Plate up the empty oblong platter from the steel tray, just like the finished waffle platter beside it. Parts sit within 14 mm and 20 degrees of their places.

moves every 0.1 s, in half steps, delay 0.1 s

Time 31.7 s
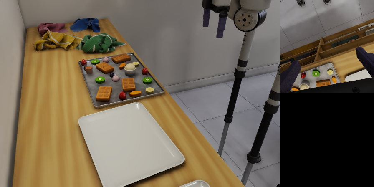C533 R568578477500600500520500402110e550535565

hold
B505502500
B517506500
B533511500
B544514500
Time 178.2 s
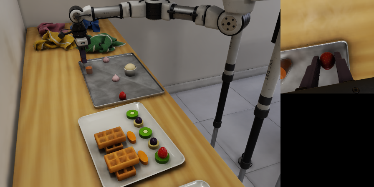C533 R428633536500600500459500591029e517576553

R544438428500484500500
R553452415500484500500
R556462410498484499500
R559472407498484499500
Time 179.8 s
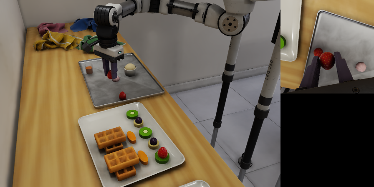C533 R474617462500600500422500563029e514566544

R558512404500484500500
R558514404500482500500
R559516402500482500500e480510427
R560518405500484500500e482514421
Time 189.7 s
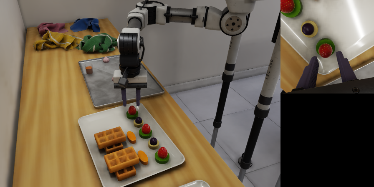C533 R492628437500600500400500498036e507573527

R467474599
R464486602
R464496602
R466500603
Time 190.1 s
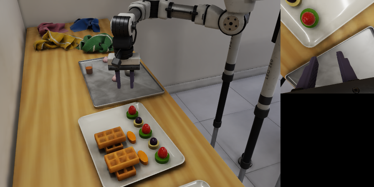C533 R486622456500600500400500498043e512571543

R466506603
R464512602
R466518601
R467520599
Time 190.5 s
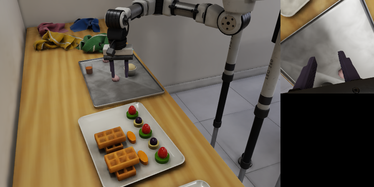C533 R479623478500600500400500498043e521572558

R470526591
R473528579e529520535
R482528553
R490522527
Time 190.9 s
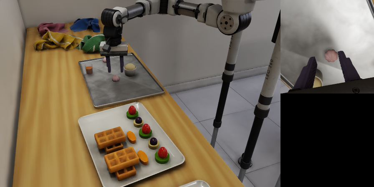C533 R473628496500600500400500498043e528575568

R496512509
hold
hold
hold
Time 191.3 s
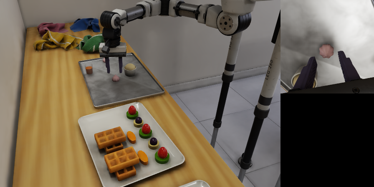C533 R471631500500600500400500498043e530577569

R503512500
R503524500
R503540500
R502546501
R502538501
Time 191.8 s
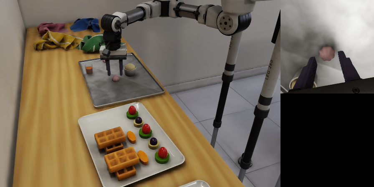C533 R472635500500600500400500498043e530579570

R500520500
hold
R500502500
R500500500500500500493
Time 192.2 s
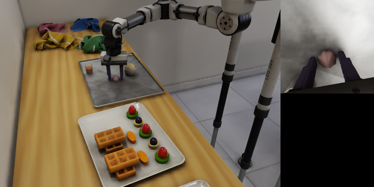C533 R472641500500600500400500498043e530581570

hold
hold
hold
hold
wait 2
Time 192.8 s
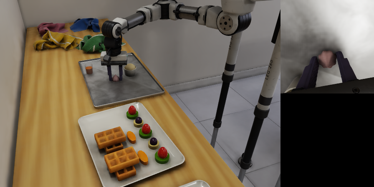C533 R472641500500600500400500498036e530581570

hold
hold
R500500500500500500497
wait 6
R500488497
R500476490
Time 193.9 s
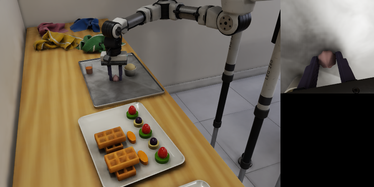C533 R472641500500600500400500498033e530581570

R503464465
R505460435
R506462409
R505466396
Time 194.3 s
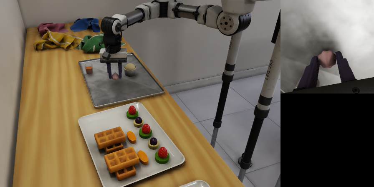C533 R472634493500600500400500498033e526578566

R508472388e450492425
R508476385
R508480385
R506482387
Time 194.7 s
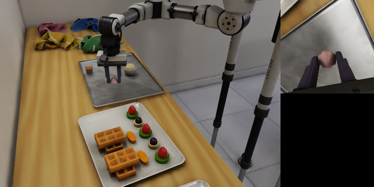C533 R473628471500600500400500498033e516575551

R508482385
R508484385
R508488385
R508490385
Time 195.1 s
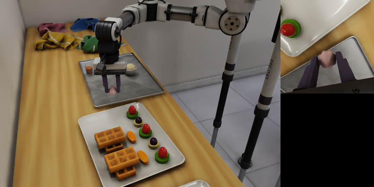C533 R475624445501600500400501498033e507572526

R508492385
R508492385
R508496385
R508498388
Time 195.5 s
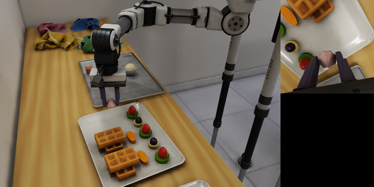C533 R476622424501600500400501498033e505571509

R508504395
R506508409
R503512436
R503514465
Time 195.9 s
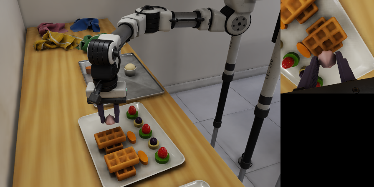C533 R478623402501600500400501498033e507570487

R500510486
hold
hold
hold
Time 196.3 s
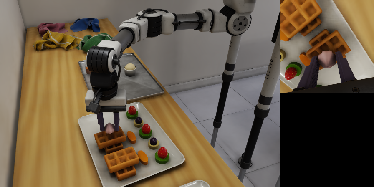C533 R478625397500600500400500498033e509571482

R500512497
R499522494
R499524494
R500514497500500500507
R500506500
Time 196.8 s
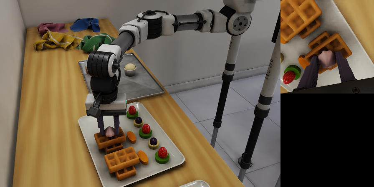C533 R478628396500600500400500498033e509573481

hold
hold
hold
hold
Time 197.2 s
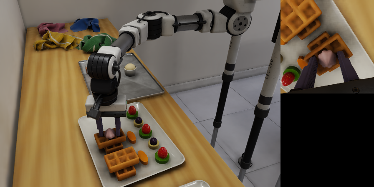C533 R478629396500600500400500498040e509573481

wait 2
R499488502
R500474507
R502458531e492484536
R506452561e484486567
R507456591
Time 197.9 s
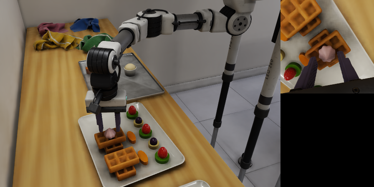C533 R478624399500600500400500498040e508571484

R508468606500500500529
R508480616
R509486619
R511492620
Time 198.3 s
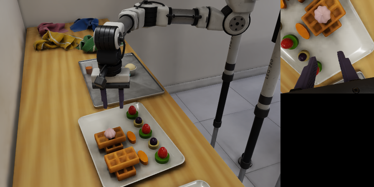C533 R480617422500600500400500498046e505568512

R511494620
R511498620
R509500619
R509504619
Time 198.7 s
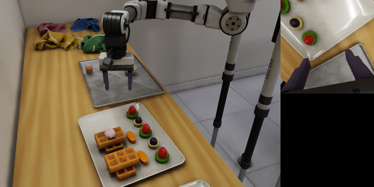C533 R482616444500600500400500498069e508568530

R509504619
R511506620e549516601
R512508619
R512512619
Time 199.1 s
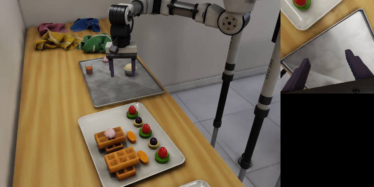C533 R484617468500600500400500498069e517570552

R510512617
R510516617
R508518616
R508520606
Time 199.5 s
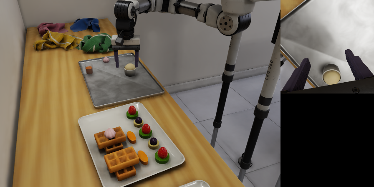C533 R487620496500600500400500498069e535574575

R507522593
R507522563
R503520537
R500512514
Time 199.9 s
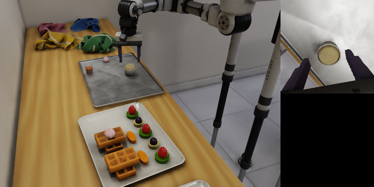C533 R488624512500600500400500498069e544576582

hold
R500500500
hold
R500502500
R499514502
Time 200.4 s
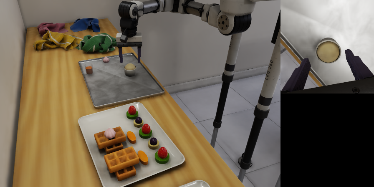C533 R488625513500600500400500498069e546577583

R497530500e502524501
R497550500
R498558499500500500497
R500546500
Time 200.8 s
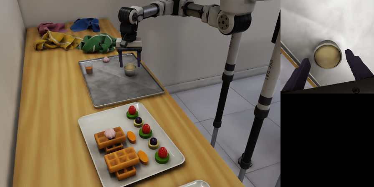C533 R488633514500600500400500498069e546581583

R500526500
R500510500
R500502500500500500497
hold
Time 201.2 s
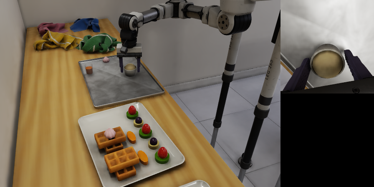C533 R488638514500600500400500498063e546584583

R500500500500500500497
hold
R500500500500500500497
hold
hold
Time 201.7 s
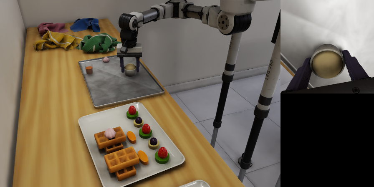C533 R488638514500600500400500498059e546584583

R501488498
R499476492
R491466467
R484464440
R480470415
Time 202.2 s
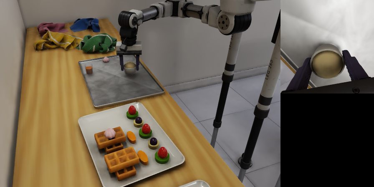C533 R487634511500600500400500498059e544582581

R476476402
R473482396
R473486396e431494424
R473490396e436498418
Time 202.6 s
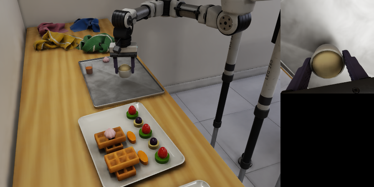C533 R482628489500600500400500498059e526578565

R473492396
R475494394
R475500394
R475500394
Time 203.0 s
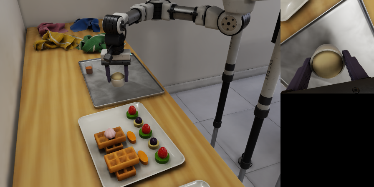C533 R476627468500600500400501498059e514576546

R473500396
R473502396
R473504396
R476508395
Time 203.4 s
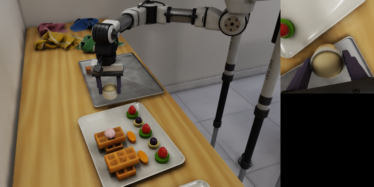C533 R471627449501600500400501498059e508576531

R475510397
R477514405
R479516419
R485518445
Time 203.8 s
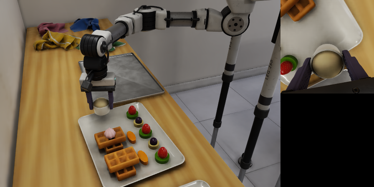C533 R466629427501600500400501498059e505576509

R490518469
hold
R500504497
hold
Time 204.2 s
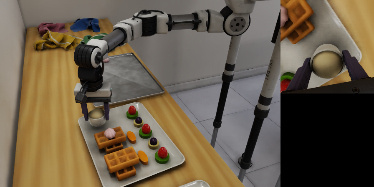C533 R464632419500600500400500498059e505577500

R500498500
R500500500
R500512497
R501524496
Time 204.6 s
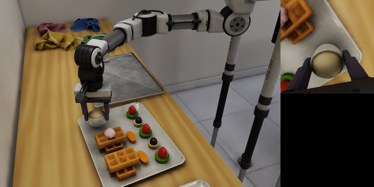C533 R464633419500600500400500498059e505577500

R500524497
R500514500500500500507
R500506500
hold
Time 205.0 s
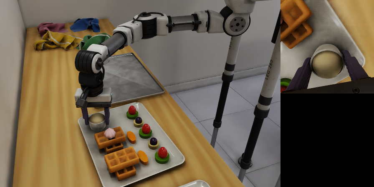C533 R464637419500600500400500498059e505579499

R500500500
hold
hold
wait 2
R500488500
